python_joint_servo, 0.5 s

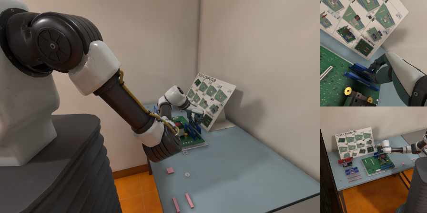R joints 4 30 92 -10 -84 75, 407 -520 86, 2 -7 -100, 28 -96 7, 2, tips 15 37 124, 25 54 126, 6 55 125, -11 43 56, -22 42 51. Torso joints 424. Base. Camera -302 -371 510, 91 5 -41, 3 -100 -6
arm.servo_j([0.068, 0.528, 1.602, -0.168, -1.468, 1.310])
arm.gripper.move(0.002)
arm.move_thumb(0.015, 0.037, 0.124)
arm.move_index(0.025, 0.054, 0.126)
arm.move_middle(0.006, 0.055, 0.125)
arm.move_ring(-0.011, 0.043, 0.056)
arm.move_little(-0.022, 0.042, 0.051)
torso.move(0.424)
base.move(0.000, 0.000, 0.000)

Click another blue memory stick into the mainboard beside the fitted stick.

arm.servo_j([0.063, 0.533, 1.600, -0.162, -1.461, 1.311])
arm.gripper.move(0.000)
arm.move_thumb(0.019, 0.055, 0.118)
arm.move_index(0.022, 0.045, 0.123)
arm.move_middle(0.006, 0.048, 0.121)
arm.move_ring(-0.011, 0.043, 0.055)
arm.move_little(-0.021, 0.041, 0.051)
base.move(0.000, 0.000, -0.001)
